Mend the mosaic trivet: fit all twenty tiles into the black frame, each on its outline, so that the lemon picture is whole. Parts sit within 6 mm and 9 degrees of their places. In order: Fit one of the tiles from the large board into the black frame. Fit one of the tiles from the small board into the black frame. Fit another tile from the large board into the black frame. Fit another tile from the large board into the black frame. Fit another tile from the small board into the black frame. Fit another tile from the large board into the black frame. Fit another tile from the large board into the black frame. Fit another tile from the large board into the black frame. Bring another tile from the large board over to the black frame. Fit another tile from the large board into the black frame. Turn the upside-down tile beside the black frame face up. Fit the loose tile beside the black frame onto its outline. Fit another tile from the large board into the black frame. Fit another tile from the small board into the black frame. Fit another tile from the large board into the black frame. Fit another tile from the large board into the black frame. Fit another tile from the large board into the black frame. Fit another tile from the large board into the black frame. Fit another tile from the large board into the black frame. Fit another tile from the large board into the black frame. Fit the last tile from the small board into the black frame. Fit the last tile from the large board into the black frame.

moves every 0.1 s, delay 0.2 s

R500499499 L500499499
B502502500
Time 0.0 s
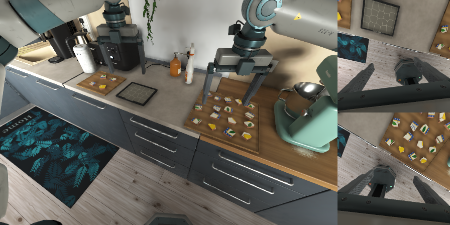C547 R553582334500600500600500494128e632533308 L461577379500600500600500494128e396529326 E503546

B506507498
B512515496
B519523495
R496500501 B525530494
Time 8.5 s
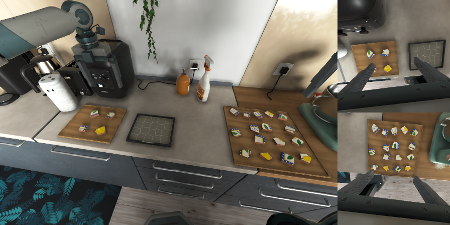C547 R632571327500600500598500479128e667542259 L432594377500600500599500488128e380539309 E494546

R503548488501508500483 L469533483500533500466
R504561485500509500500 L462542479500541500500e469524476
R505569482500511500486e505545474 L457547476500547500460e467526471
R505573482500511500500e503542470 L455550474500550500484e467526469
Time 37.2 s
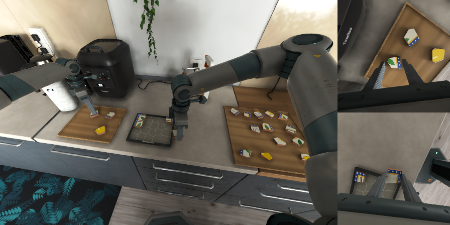C547 R511637338501600500497500400046e590545341 L395641383500600500552500414055e370563301 E494546

R483507499501506501500e482508504
R493502499
hold
R501500499500501500500
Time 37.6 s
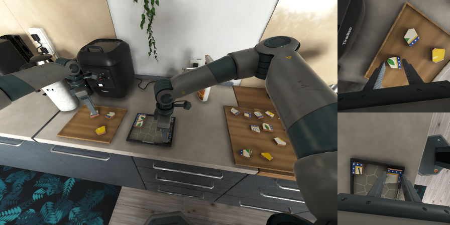C547 R501641337500600500486500401046e582547342 L396641383500600500552500414055e370563301 E494546

hold
hold
hold
hold
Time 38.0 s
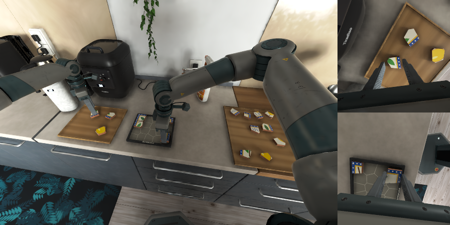C547 R500642338500600500485500401046e581548343 L395641383500600500552500414055e370564301 E494546

hold
R503499499
hold
hold
hold
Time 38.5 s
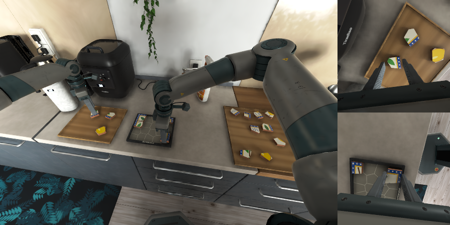C547 R501642338500600500485500401046e582548343 L395641383500600500552500414055e370564301 E494546

hold
R501502499 L500507498
R501506499 L500515498
R501510499 L500517498
R501511499 L501512499
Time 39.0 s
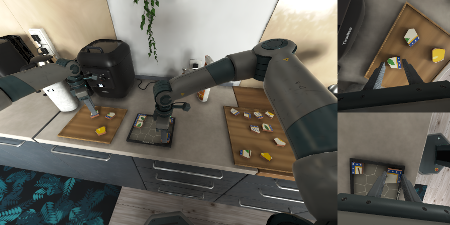C547 R501642338500600500485500401046e581548343 L395643383500600500552500414055e370565301 E494546

R501510498 L501505499
R502508497
hold
hold
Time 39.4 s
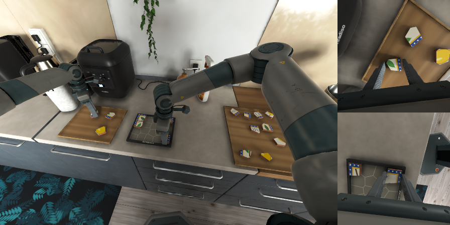C547 R501646337500600500485500401046e581551343 L395647383500600500552500414055e370566301 E494546

hold
L501499499500499500460
L501498499500499500460
L501498499500500500460
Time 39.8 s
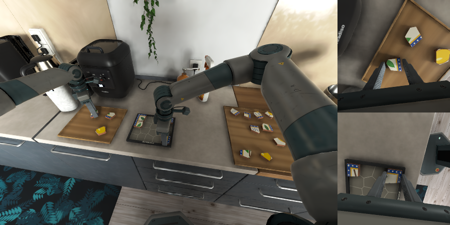C547 R501647337500600500485500401046e581551343 L395647383500600500552500415045e370566301 E494546

L501498499500500500490
L501498499500500500490
L501498499500500501490
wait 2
L501499499500500500500
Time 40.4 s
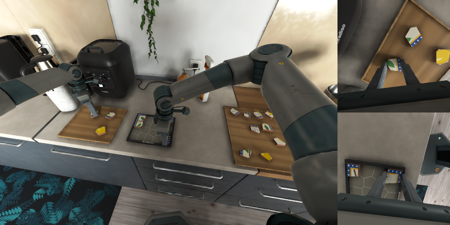C547 R501647337500600500485500401046e581551343 L395647383500600500552500415044e370566301 E494546

hold
hold
hold
hold
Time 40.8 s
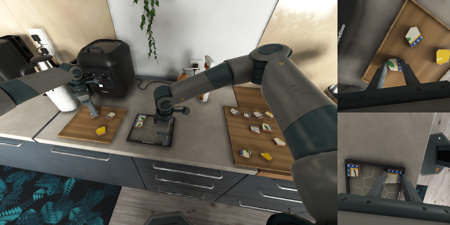C547 R501647337500600500485500401046e581551343 L395647383500600500552500415044e371566301 E494546

R501499499500500500510 L504489498
R501498499500500500506 L508479497500499500500
R503490498 L520471495500496500500
R507480497500498500500 L534471492500492500500
R519473495500494500500 L552477488500488500500
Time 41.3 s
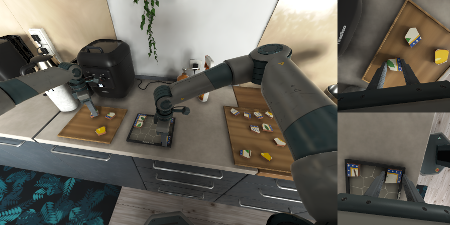C547 R501646337500600500485500401052e581551343 L396643382500600500553500415044e370564301 E494546

R533473493500488500500 L566483485500485500500e515494515
R551478489500482501500 L576489483500483500500e521496520
R564484487500477500500 L582494482499482500500e527498524
R574491484500474500500e572492473 L584497481499482500500e531501524
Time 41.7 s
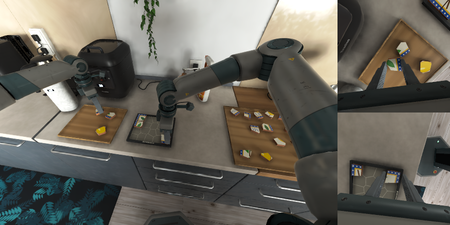C547 R506639336500600500490500400052e587547341 L410637380500600501562501421044e372562303 E494546

R579495483500472500503e575495467 L585499481500481499500e533503528
R581498482499471500500e578498460 L584499481500481499500e537503528
R582499482499470499500e578502453 L584499481500481499500
R581500482500470499500e576504446 L584499481500481499500
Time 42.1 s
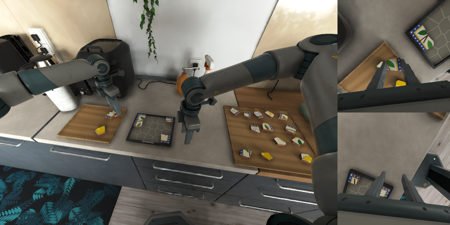C547 R531635331499600501522501403055e616542330 L440635373499600500578501438044e383561312 E494546

R581500483500470499500e576506438 L584499481500481499500
R581501483500470499500e572509431 L584500481500481500500
R580502482500471499500e567511425 L583502481500481500500
R575506483500472499500 L578506482500482500500
